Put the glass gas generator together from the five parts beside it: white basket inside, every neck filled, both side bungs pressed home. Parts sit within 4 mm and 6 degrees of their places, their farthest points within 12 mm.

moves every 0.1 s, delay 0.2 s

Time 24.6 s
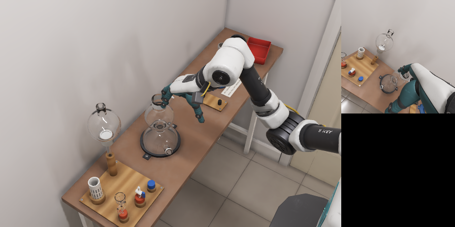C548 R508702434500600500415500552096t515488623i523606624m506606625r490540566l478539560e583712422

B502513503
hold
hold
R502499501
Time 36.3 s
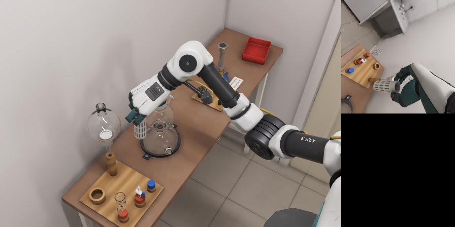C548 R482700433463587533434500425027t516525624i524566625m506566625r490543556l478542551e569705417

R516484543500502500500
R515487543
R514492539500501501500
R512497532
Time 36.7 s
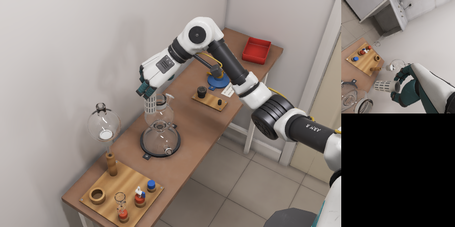C548 R489693451464587533432500426027t516525624i524566625m506566625r490543556l478542551e573696426

R508502520501502500500
R505504510
R502503503
hold
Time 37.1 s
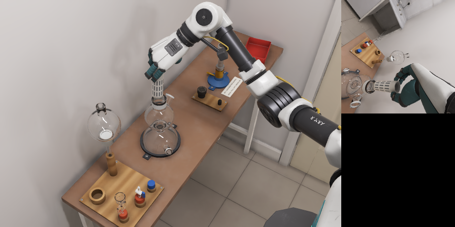C548 R494692465464587533431500427027t516525624i524566625m506566625r490543556l478542551e576690430

R501498498500500501500
R501498498
hold
hold
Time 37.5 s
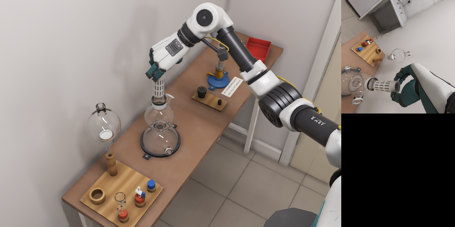C548 R494693466464587534431500428027t516525624i524566625m506566625r490543556l478542551e577691430

R499500498499500498500
R498502497499500497500
R498506497498500496500
R499510497498500497500
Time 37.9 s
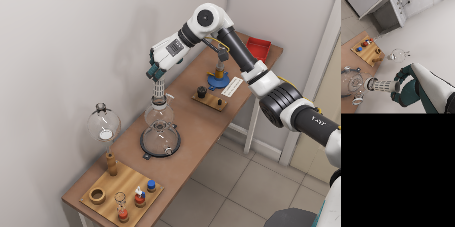C548 R494694466464587534431500428027t516525624i524566625m506566625r490543556l478542551e577691430

R500515498499500498500
R500519498
R501522498
R501525498
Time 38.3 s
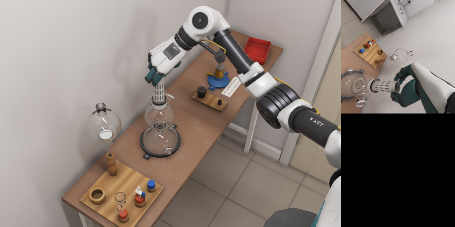C548 R493698465468589531431501428027t516525624i524566625m506566625r490543556l478542551e576692429

R501524499
R500522499
R500517498
R500512498
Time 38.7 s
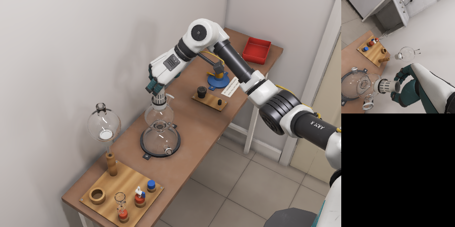C548 R493709465469589532431501428027t516525624i524566625m506566625r490543556l478542551e578696428

R501507498
R501503498
hold
R500499499
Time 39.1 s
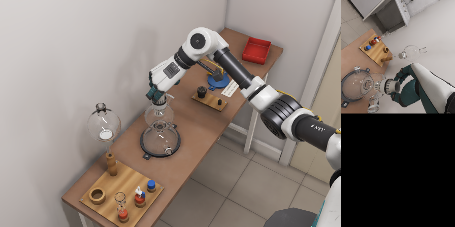C548 R493715465468589532431501428027t516525624i524566625m506566625r490543556l478542551e579699426

hold
hold
hold
hold
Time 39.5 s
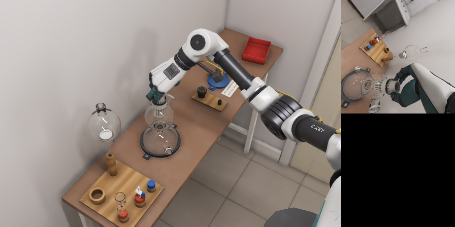C548 R493716466468589532431501428027t516525624i524566625m506566625r490543556l478542551e579699426

hold
R501497497
hold
hold
R500498499
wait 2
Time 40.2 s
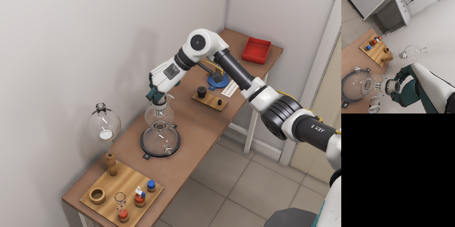C548 R493715465468589532431501428027t516525624i524566625m506566625r490543556l478542551e579699426

R501497498t501509498i499496499m500496499
Rt500499500i500499500m500499500
R501496498t500498500i500502500m500502500
R501496498t500496500i500504500m500504500
